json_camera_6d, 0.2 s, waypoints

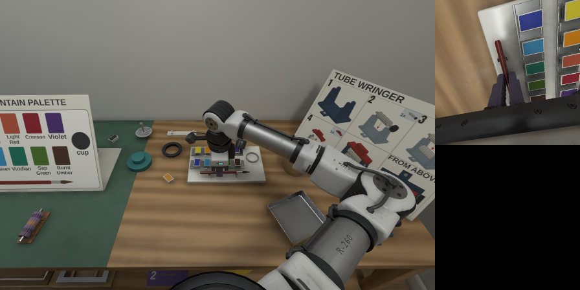R 6 85 698, 1 70 71, -1 -71 70, 8. Base. Head 0 45. Camera 595, 0 -71 -71
{"arm": {"position": [0.006, 0.085, 0.698], "rotation": [-1.000, 0.017, -0.003, -0.014, -0.713, 0.701], "gripper": 0.008}, "base": [0.000, 0.000, 0.000], "head": [0.000, 0.784]}

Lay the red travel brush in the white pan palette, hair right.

{"arm": {"position": [0.006, 0.090, 0.702], "rotation": [-1.000, 0.019, -0.006, -0.018, -0.713, 0.701], "gripper": 0.000}, "base": [0.000, 0.000, 0.000], "head": [0.000, 0.783]}
